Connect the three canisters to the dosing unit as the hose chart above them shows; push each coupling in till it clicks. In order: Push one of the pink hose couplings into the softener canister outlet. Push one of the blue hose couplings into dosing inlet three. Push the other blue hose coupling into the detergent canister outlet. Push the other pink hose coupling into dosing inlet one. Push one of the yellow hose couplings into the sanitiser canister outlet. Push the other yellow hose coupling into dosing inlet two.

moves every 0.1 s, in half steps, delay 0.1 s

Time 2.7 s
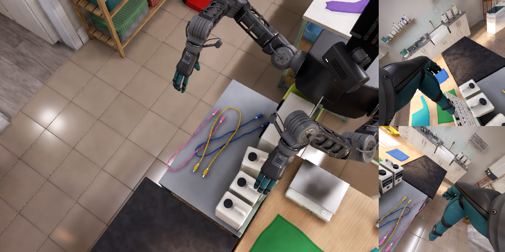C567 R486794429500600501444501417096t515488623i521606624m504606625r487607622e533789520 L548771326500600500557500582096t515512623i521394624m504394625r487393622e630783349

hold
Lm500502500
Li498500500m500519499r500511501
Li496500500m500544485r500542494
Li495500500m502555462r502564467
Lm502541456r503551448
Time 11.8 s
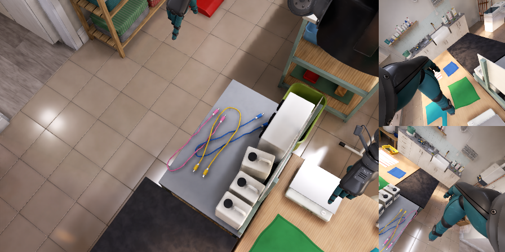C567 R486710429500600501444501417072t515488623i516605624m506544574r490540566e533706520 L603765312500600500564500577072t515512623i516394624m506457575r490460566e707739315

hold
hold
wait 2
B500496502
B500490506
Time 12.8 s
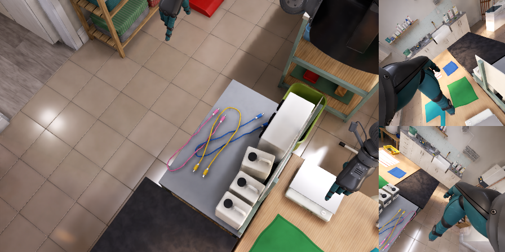C567 R478710428500600501447501415072t515488623i516605624m506544574r490540566e520706521 L599765317500600500560500580072t515512623i515394624m506457575r490460566e702739324

B498454525
B497448528
B495443530
B494439532
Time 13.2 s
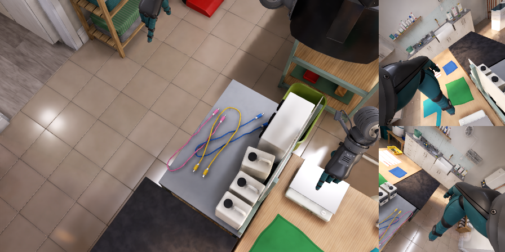C567 R462710428500600501454501411072t515488623i516605624m506544574r490540566e496706524 L592765327500600500554500584072t515512623i516394624m506457575r490460566e694739343

B492435534
B490433536
B488431537
B485430538
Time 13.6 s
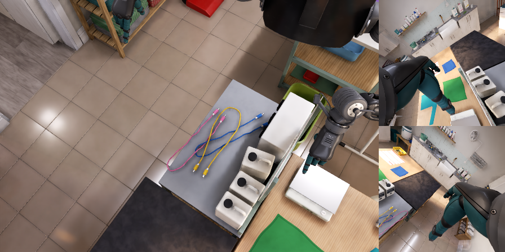C567 R441710428500600501464501407072t515488623i516605624m506544574r490540566e466706527 L581765341500600500544500590072t515512623i516394624m506457575r490460566e682739368

B483430538
B482432537
B480434536
B479437535
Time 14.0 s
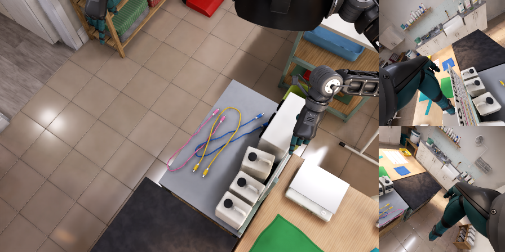C567 R422710429500600501475501403072t515488623i516605624m506544574r490540566e435706530 L571765359500600500534500594072t515512623i516394624m506457575r490460566e668739396

B478440534
B478445532
B479450529
B480455526
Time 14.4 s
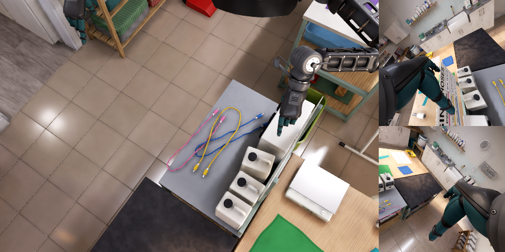C567 R407710430500600501484501401072t515488623i516605624m506544574r490540566e410706532 L562765374500600500525500597072t515512623i516394624m506457575r490460566e655739421

B481461523
B483467520
B487474516
B490480513
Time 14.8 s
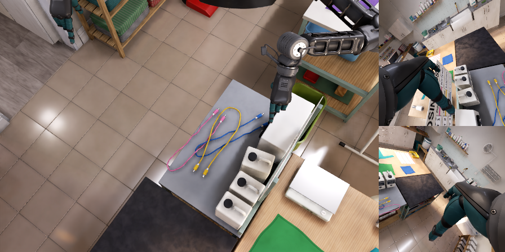C567 R399710431500600501490501400072t515488623i516605624m506544574r490540566e395706533 L557765385500600500519500598072t515512623i516394624m506457575r490460566e646739438

B492487509
B496493504
hold
hold
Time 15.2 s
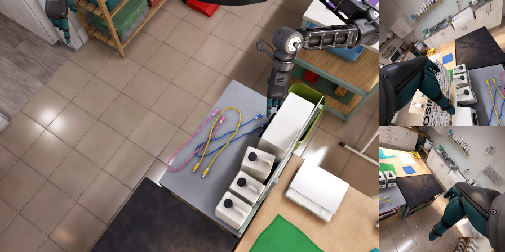C567 R396710431500600501492501400072t515488623i516605624m506544574r490540566e392706533 L555765388500600500517500599072t515512623i516394624m506457575r490460566e644739442

hold
hold
hold
hold
R500504500 L500504500
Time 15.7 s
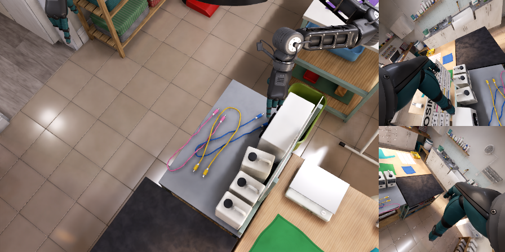C567 R397710431500600501492501400072t515488623i516605624m506544574r490540566e392706533 L555765388500600500517500599072t515512623i516394624m506457575r490460566e644739442

R500512500e500512500 L500512500e500512500
R500524500e500526500 L500524500e500526500
R500536500e500536500 L500536500e500536500
R500544500e501542503 L500544500e502542501
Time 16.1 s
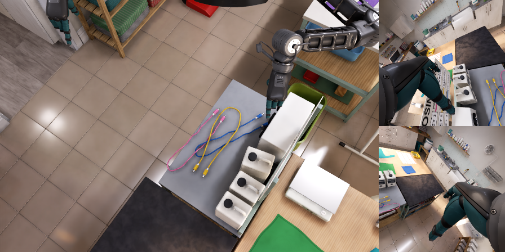C567 R397714431500600501492501400072t515488623i516605624m506544574r490540566e392711533 L555769388500600500517500599072t515512623i516394624m506457575r490460566e644744442

R500554500e499548504 L500554500e502548501
R500550500e499546502 L500550500e502546501
R500542500e500542500 L500542500e500540500
R500540500e500540500 L500540500e500540500
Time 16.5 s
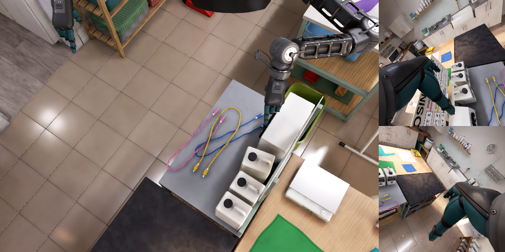C567 R396725431500600501492501400072t515488623i516605624m506544574r490540566e392720534 L555779388500600500517500599072t515512623i516394624m506457575r490460566e644754442

R500538500e500540500 L502538501e500540500
R500538500e500540500 L500538500e500540500
R500540500e500540500 L500540500e500542500
R500538500e500540500 L500540500e500540500
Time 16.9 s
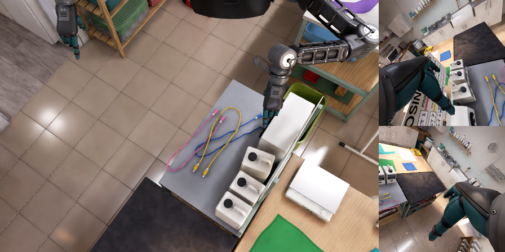C567 R396733431500600501492501400072t515488623i516605624m506544574r490540566e392729534 L555788388500600500517500599072t515512623i516394624m506457575r490460566e644763442

R500538500e500540500 L500540500e500540500
R500540500e500540500 L500538500e500540500
R500542500e500540500 L500540500e500540500
R500542500e500540500 L500542500e500540500
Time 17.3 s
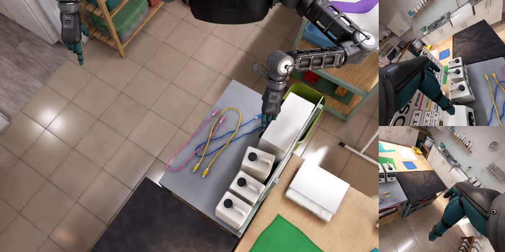C567 R396742431500600501492501400072t515488623i516605624m506544574r490540566e392738534 L555797388500600500517500599072t515512623i516394624m506457575r490460566e644771442

R500538500e500540500 L500540500e500540500
R500536500e500540500 L500538500e500538500
R500536500e501538498 L500534500e498538499
R500530500e501538496 L500528500e498536499
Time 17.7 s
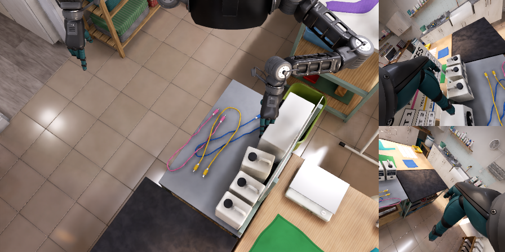C567 R396751431500600501492501400072t515488623i516605624m506544574r490540566e392746533 L555805388500600500517500599072t515512623i516394624m506457575r490460566e644780442

R500518500e499524497 L500516500e499524497
R500506500
hold
hold
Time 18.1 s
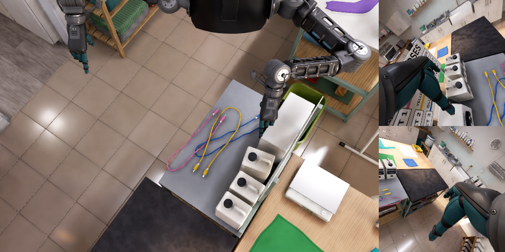C567 R396754431500600501492501400072t515488623i516605624m506544574r490540566e392749533 L555808388500600500517500599072t515512623i516394624m506457575r490460566e644783442

hold
L500502500
R507508500501498498500t500509501i500491501
R523530501501494496500t500512501i500489501
R540552501500490493500t500514501i500486501
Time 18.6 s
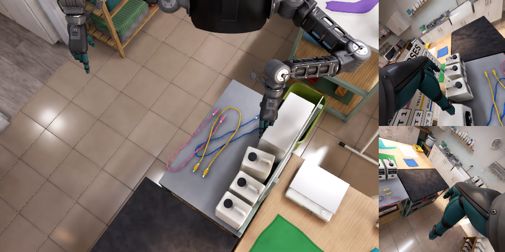C567 R399756431501600501494501400060t515495624i516597625m506544574r490540566e391751534 L555808388500600500517500599072t515512623i516394624m506457575r490460566e644783442

R555568501501488491500t500512500i500487500
R562578501501486488500t500513500i500486500
R565584503502484487500t500513500i500488500
R565584503502484487500t500512500i500488500
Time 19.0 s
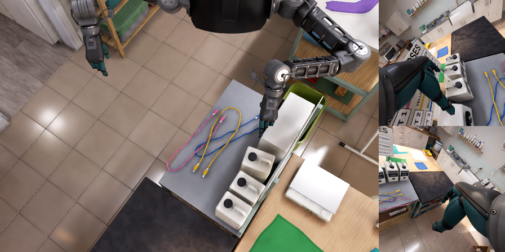C567 R412773432509600503504502400036t515511624i516581625m506544574r490540566e392754539 L555808388500600500517500599072t515512623i516394624m506457575r490460566e644783442

R564584502502484487500t500510500i500488500
R564584502502484487500t500509500i500490500
R567584501502484487500t500508500i500496500
R567584501502484487500t500500499i500498500
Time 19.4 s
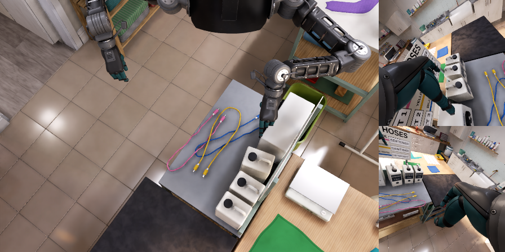C567 R426791432518598506516503401019t515523624i516569625m506544574r490540566e392755540 L555808388500600500517500599072t515512623i516394624m506457575r490460566e644783442

R565584503502484487500t501510498i501487497m500500498r500500498
R565584503501484488500t500502500i500497500m501500500r500500499
R565584500501484488500t501513498i501489497m500500498r500500498
R565584500502484487500t500498501i499506501m500500501r500500501
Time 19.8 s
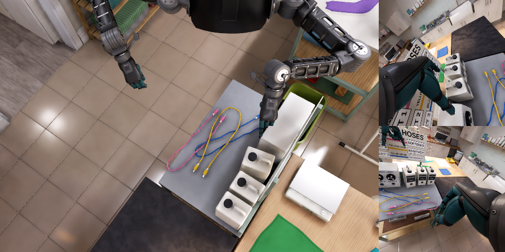C567 R441809433526596510529502404009t516529624i516562624m507544573r490540565e390758536 L555808388500600500517500599072t515512623i516394624m506457575r490460566e644783442

R565584503502484487500
R565586503503484488500t499494501
R567586501505486489500
R566584499505486489500
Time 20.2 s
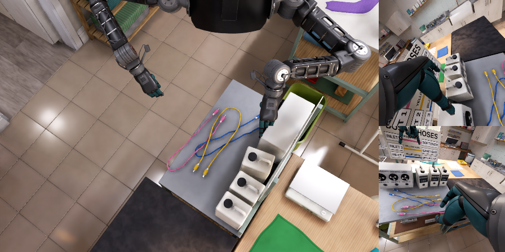C567 R455828434534593516540501408014t515526624i515567625m506544574r490540566e387764525 L555808388500600500517500599072t515512623i516394624m506457575r490460566e644783442

R567584501507484490500
R565584500507484490500
R567584501505484489500
R567584501507484490500
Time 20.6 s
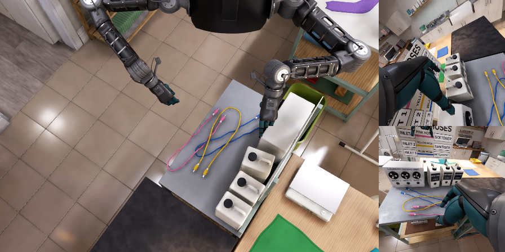C567 R470846434539589525551502414014t515526624i515567625m506544574r490540566e385779511 L555808388500600500517500599072t515512623i515394624m506457575r490460566e644783442

R567584501507484490500
R565584500507486490500
R567586501507486490500
R567586501504484491500
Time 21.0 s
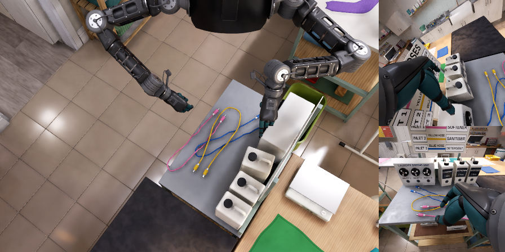C567 R484864435542584534561502420014t515526624i515567625m506544574r490540566e390797499 L555808388500600500517500599072t515512623i516394624m506457575r490460566e644783442

R567584501505484489500
R565582500507486490500e544572452
R565582500506486492500e548568453
R557576502504486493500
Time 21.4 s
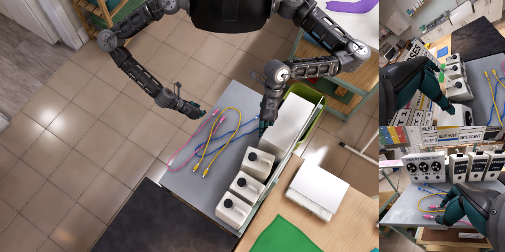C567 R499882436544579543570501428014t515526624i515567625m506544574r490540566e399813488 L555808388500600500517500599072t515512623i516394624m506457575r490460566e644783442

R543568507503490495500
R528556509502496497500
R514540507
R508526506
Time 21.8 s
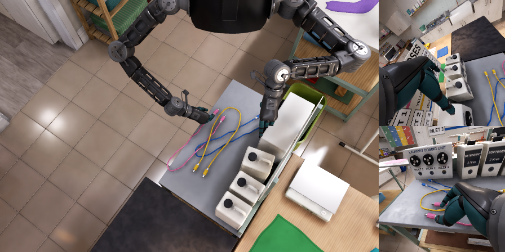C567 R506894437544576547573500432014t515526624i515567625m506544574r490540566e406822486 L555808388500600500517500599072t515512623i516394624m506457575r490460566e644783442

hold
hold
hold
hold
R514514512
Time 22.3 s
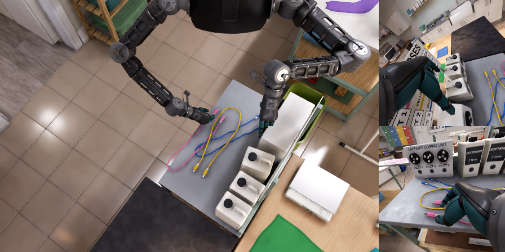C567 R506896438544577547573500432014t515526624i515567625m506544574r490540566e407823486 L555808388500600500517500599072t515512623i516394624m506457575r490460566e644783442

R529530522
R532538524
R524536518
R512528511
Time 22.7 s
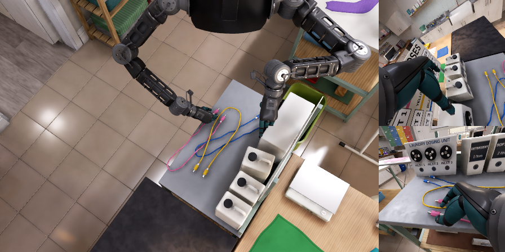C567 R511902442544577547573500432014t515526624i515567625m506544574r490540566e411827486 L556808388500600500517500599072t515512623i516394624m506457575r490460566e644783442

R506520506
R502512501
hold
R501504503
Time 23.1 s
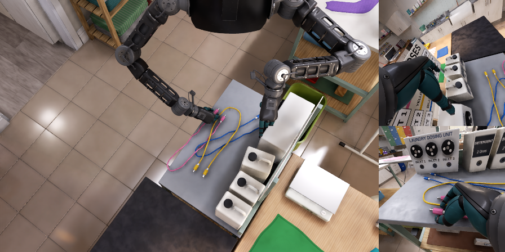C567 R513905443544577547573500431015t516525624i516566625m506544574r490540566e412829486 L555808388500600500517500599072t515512623i516394624m506457575r490460566e644783442

Ri499502501
hold
Rt498501501i498502501 L499500502e506478502
Le508460503
Ri498503500 Le511452505
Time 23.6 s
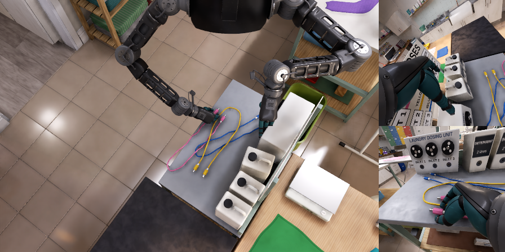C567 R513905443544577547573500431014t516526625i515566626m506544574r490540566e412829486 L555809388500600500517500599072t515512623i516394624m506457575r490460566e645779442

L500498500e510454507
Le506452506
Rt498500499 Le506456506
Ri499503500 L500500500e503458507
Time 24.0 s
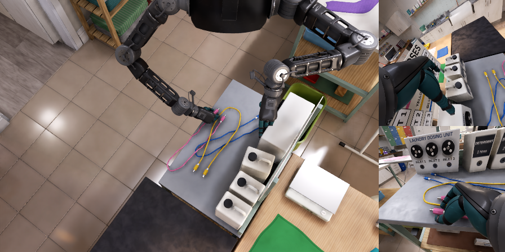C567 R513905443544577547573500432014t516526625i515567625m506544574r490540566e412828486 L555809388500600500517500599072t515512623i516394624m506457575r490460566e646769443

L500500500500502500500e502454508
Rt498500500i499504501 L500500500e498464506
hold
hold
